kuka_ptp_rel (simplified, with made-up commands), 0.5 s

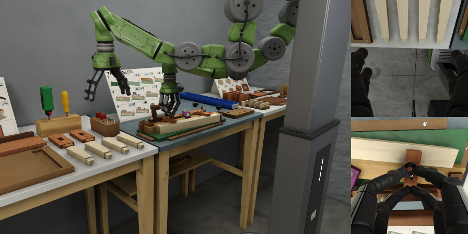R joints -43 30 16 59 132 132 85, 473 169 103, 0 0 -100, 0 100 0, 8, tips 18 -9 146, 18 14 146, -18 7 145, -18 -4 146. L joints 45 2 77 39 75 -165 120, 408 529 244, 0 0 -100, 0 -100 0, 126, tips 18 74 147, 18 -74 147, -18 -74 147, -18 74 147. Torso joints 824. Base. Camera -467 1020 436, 70 -66 -27, -69 -73 1

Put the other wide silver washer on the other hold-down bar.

R: PTP_REL {A1 0.66, A2 3.06, A3 -1.99, A4 -2.66, A5 1.76, A6 -2.71, A7 1.11}
R: GRIP(0.0)
